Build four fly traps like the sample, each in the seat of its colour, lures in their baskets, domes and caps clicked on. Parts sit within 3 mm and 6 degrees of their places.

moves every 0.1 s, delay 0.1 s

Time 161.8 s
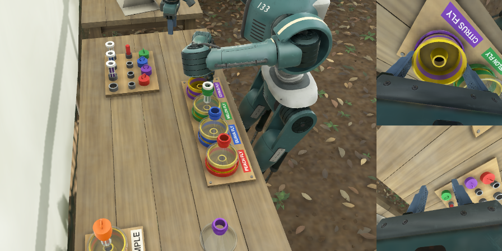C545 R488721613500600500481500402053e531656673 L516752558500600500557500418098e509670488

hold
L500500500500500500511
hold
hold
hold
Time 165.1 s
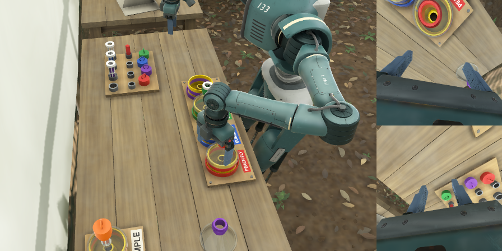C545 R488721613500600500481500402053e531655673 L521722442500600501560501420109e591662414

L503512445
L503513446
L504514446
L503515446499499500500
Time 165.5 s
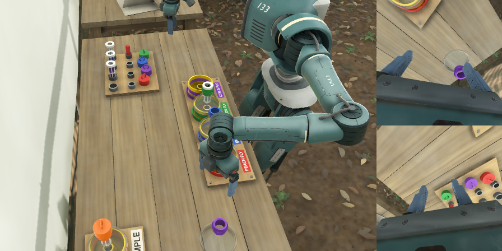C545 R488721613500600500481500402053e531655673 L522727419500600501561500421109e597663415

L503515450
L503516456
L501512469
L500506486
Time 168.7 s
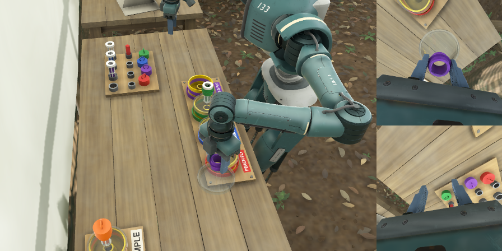C545 R488721613500600500481500402053e531655673 L522712427500600499561500421043e597662415

L496480556
L496483556
L496484556e468492500
L496486557e463489501
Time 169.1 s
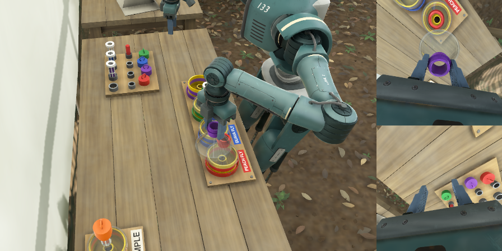C545 R488721613500600500481500402053e531655673 L521703454500600499561500421043e584660414

L496487557e457487504
L496489557e452487508
L496490557e449484513
L496492558
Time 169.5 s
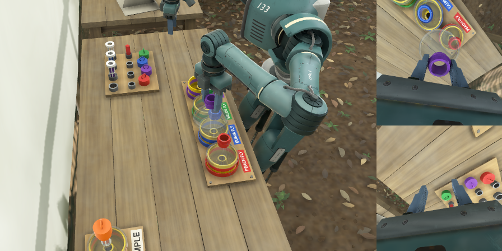C545 R488721613500600500481500402053e531655673 L520698478500600499561499421043e564654418

L497494559
L496496559
L496497558
L496499558e450485541
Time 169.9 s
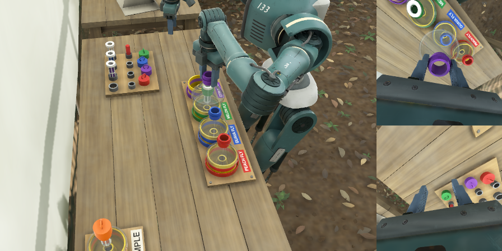C545 R488721613500600500481500402053e531655673 L519696499500600499561499421043e546649427

L496502559e453486547
L496505558e458490549
L496507557e463494551
L496510557
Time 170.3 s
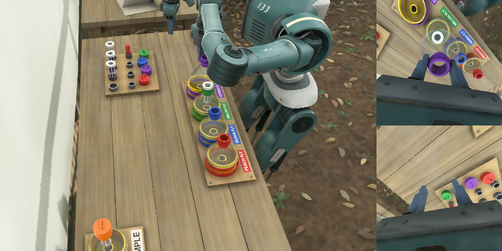C545 R488721613500600500481500402053e531655673 L518697524500600499561499421043e526643446

L496515556
L496522553
L496529550
L496538541
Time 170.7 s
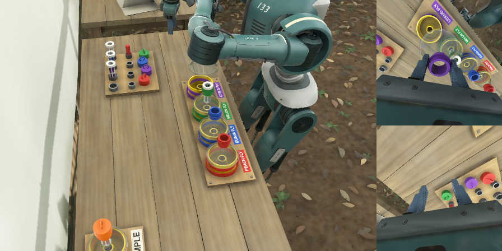C545 R488721613500600500481500402053e531655673 L517705547500600499561499421043e513644470

L496545531
L497547517
L497543506
L498526500
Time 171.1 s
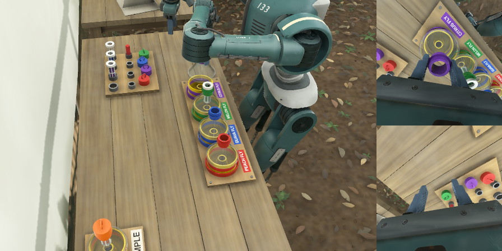C545 R488721613500600500481500402053e531655673 L517723558500600500561500421043e509654484

hold
L500501500
hold
L500501500499500500490
L499505499
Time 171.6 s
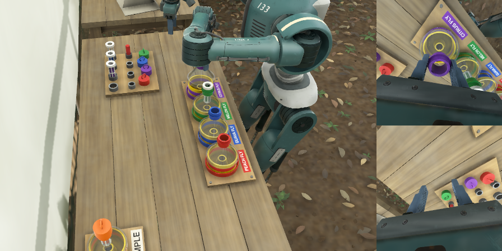C545 R488721613500600500481500402053e531655673 L516727558500600500561500421043e508657485

L499511499500500500500
L499514499
L499514499
L500514499
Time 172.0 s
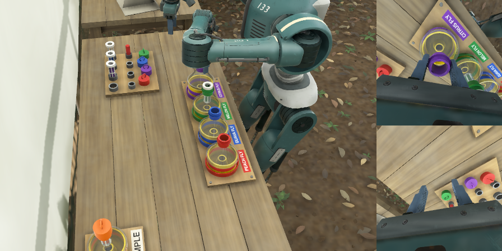C545 R488721613500600500481500402053e531655673 L516732558500600500561500421043e508660485

L500514500e499505503
L500517500e500504502
L500520500e499507503
L500518499e500510502
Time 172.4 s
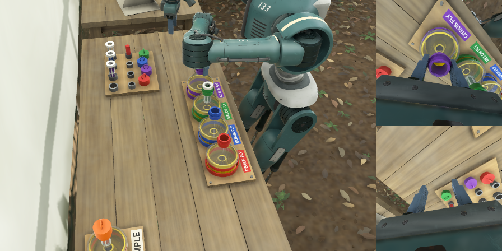C545 R489720613500600500481500402053e531655673 L516734558499600500561501421044e508660486

L500514499500498500490
L499507499500499500490
L500499499500499500490
L500497499
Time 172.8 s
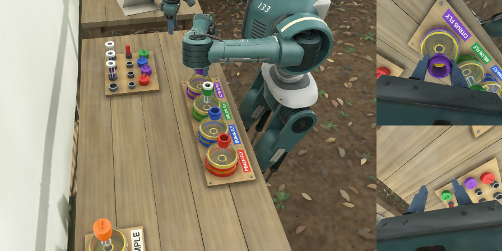C545 R488721613500600500481500402053e531655673 L516734558500600500561500421042e508660486

L500497500
hold
hold
hold
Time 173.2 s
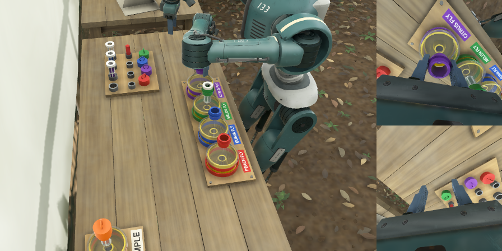C545 R488721613500600500481500402053e531655673 L516734558500600500561500421042e508660486

hold
L500499500500500500517
hold
hold
hold
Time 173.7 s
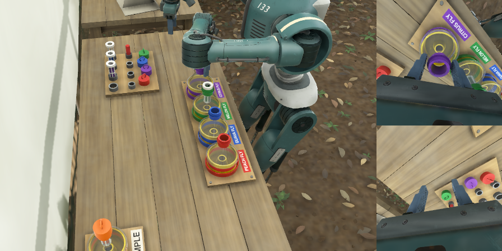C545 R488721613500600500481500402053e531655673 L516734558500600500561500421056e508660486

hold
hold
R495498497 L500494500
R486494492 L500482500
R475495486 L500471494
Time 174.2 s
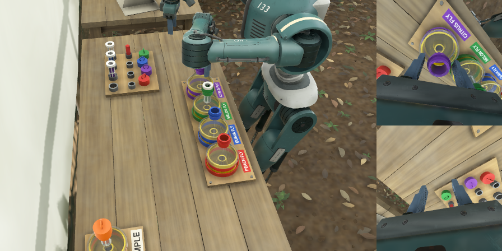C545 R488720613500600500481500402053e531655673 L516733558500600500561500421059e508659486

R466499481 L502465483
R460503478 L504468470
R458506477 L505477459
R459508477e468496467 L505487453
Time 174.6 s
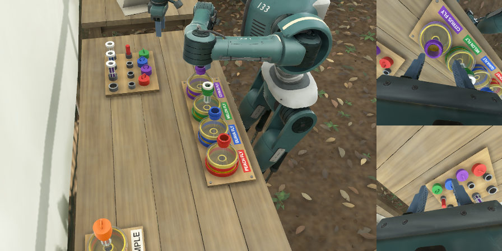C545 R474720606500600500481500402053e518652664 L517719551499600500561500421059e510652477

R459509477 L505493451
R459509478 L506496450
R459510478 L506499450
R459511478 L505501450
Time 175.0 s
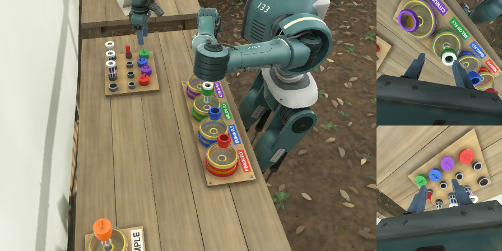C545 R456724596501600500481500402053e505652650 L519715531499600500561501421059e518650456

R460512478 L505503450e537502453
R460513478 L506505450e541503457
R460513479 L506506451
R463515481 L505509454
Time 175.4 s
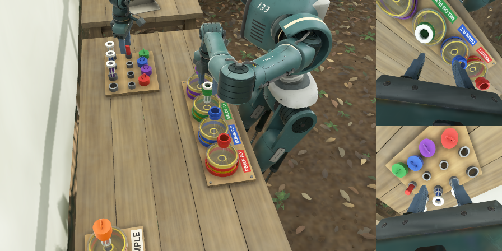C545 R439729587501600500481500402053e495657633 L521716509499600500561501421059e533651436

R469516483 L504512460
R478513488 L504510472
R489507495 L502505487
hold
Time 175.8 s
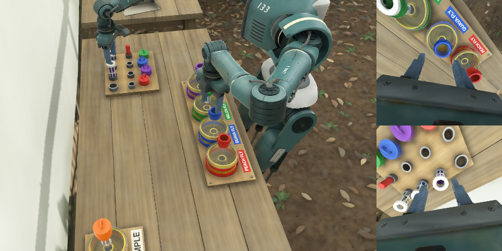C545 R425735580501600500481500402053e491665613 L522720493500600500561501421059e550655423

hold
hold
hold
R500506500
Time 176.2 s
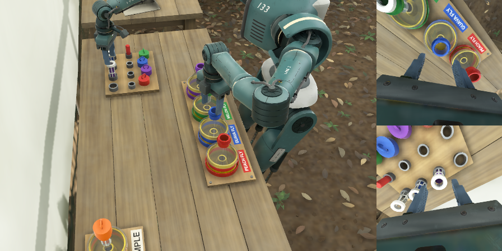C545 R424735580500600500481500402053e491665612 L522721492500600500561500421059e550656423

R500512501
R500516501
R499514501
R500509500
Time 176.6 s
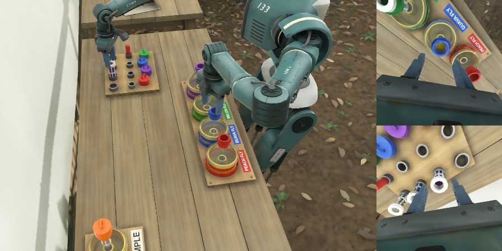C545 R424740580500600500481500402053e491668611 L522721492500600500561500421059e550656423

hold
hold
hold
R499499500500500500483
hold
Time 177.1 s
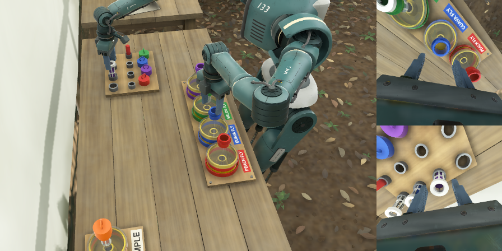C545 R424742580500600500481500402053e491669611 L522721492500600500561500421059e550656423

R500500500
hold
R500494500
R500483500500500500497
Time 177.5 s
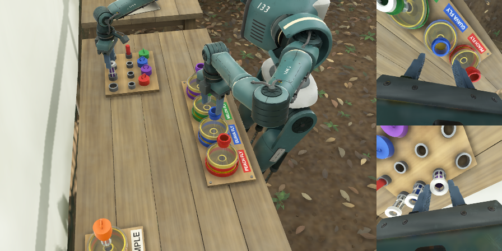C545 R424741580500600500481500402037e491669610 L522721492500600500561500421059e550656423

R508474498
R522472495
R535473493
R544474491500500500496e508473535
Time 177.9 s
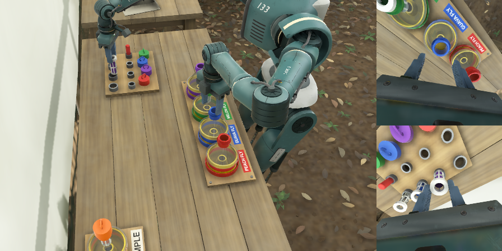C545 R430731579499600500481500402037e492659621 L522721492500600500561500421059e550656423

R549476489500500499508e510473530
R551478488e510479525
R551480488e510484522
R551480488e509484517
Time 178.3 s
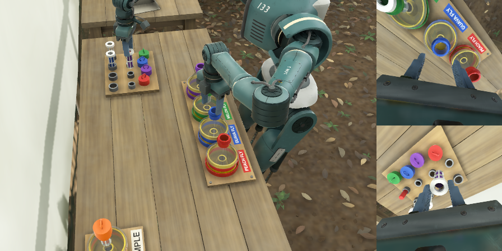C545 R451721574500600500481500402037e496650633 L522721492500600500561500421059e550656423

R551481488
R552482488
R553483488
R553483488
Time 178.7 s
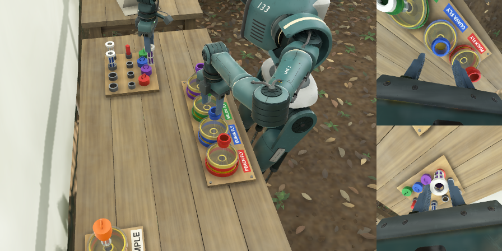C545 R470714570500600500481500402037e499645637 L522721492500600500561500421059e550656423

R553484488e505484502
R553485488
R554487487
R554490487499500500500
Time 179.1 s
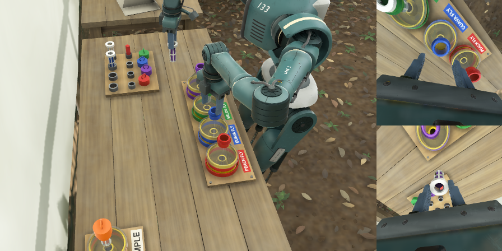C545 R492707565500600500481500402037e501639637 L522721492500600500561500421059e550656423

R550496488
R543504490e497491481
R530507493
R514504496500500499500
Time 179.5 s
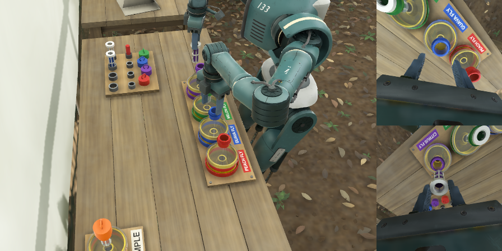C545 R515705559499600500481500402037e500634630 L522721492500600500561500421059e550656423

hold
hold
R499500500
R499503500
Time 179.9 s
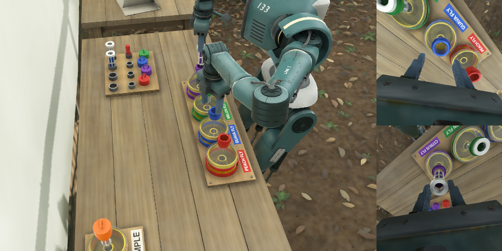C545 R517706559500600500481500402037e500634629 L522721492500600500561500421059e550656423

R499507501
R499512501
R500516501
R500522500
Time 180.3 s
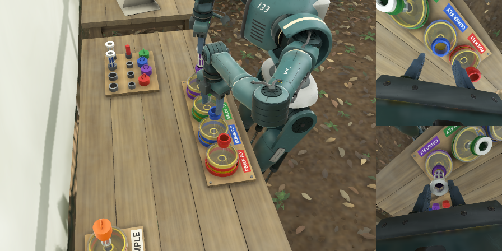C545 R516709559500600500481500402037e499636629 L522721492500600500561500421059e550656423

R500530500
R500534500
R500532500
R500523500e496510494
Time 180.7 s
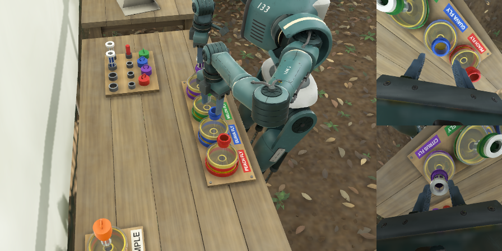C545 R516720559500600500481500402037e496642627 L522721492500600500561500421059e550656423

hold
R500502500
hold
hold
